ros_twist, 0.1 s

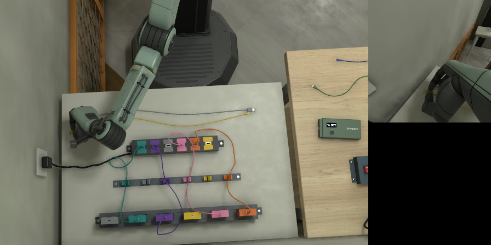R 554 -414 894, 26 -47 -85, -95 -28 -13, 2, tips 23 40 128, 25 69 131, 8 54 76, -14 52 67. Base. Camera 818 -55 2269, -20 1 -98, 5 100 0

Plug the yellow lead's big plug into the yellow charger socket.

twist: {linear: {x: -0.012, y: 0.038, z: 0.093}, angular: {x: -0.29, y: -0.57, z: 0.05}}
gripper: {position: 0.000}
thumb: {thumb_x: 0.003, thumb_y: 0.014, thumb_z: -0.005}
index: {index_x: 0.001, index_y: -0.010, index_z: -0.006}
middle: {middle_x: 0.000, middle_y: 0.000, middle_z: 0.000}
ring: {ring_x: 0.000, ring_y: 0.000, ring_z: 0.000}
cmd_vel: {linear: {x: 0.000, y: 0.000}, angular: {z: 0.00}}
